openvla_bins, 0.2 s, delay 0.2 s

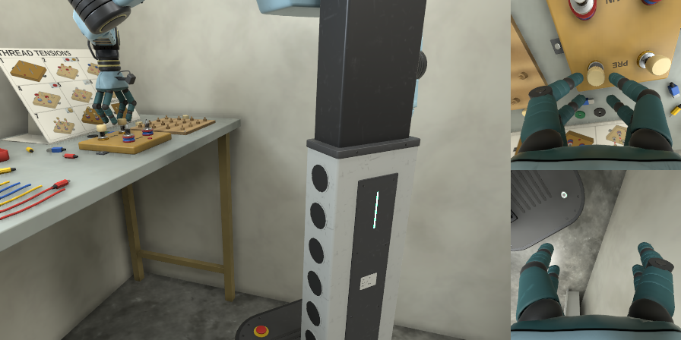R 362 190 1155, -7 86 50, 0 -50 87, 112, tips 19 -66 131, 19 66 131, -19 66 131, -19 -66 131. L -409 -154 1021, 2 95 31, -49 28 -83, 34, tips 19 25 131, 19 -25 131, -19 -24 131, -19 24 131. Base. Camera 1076, -1 -95 -31

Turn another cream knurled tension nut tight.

128 128 128 128 128 128 255 128 128 128 128 128 128 128 128 128 128 128 128 130 130 122 127 41 99 76 128 128 128 128 128 128 128 128 128 128 128 128 128 128 128
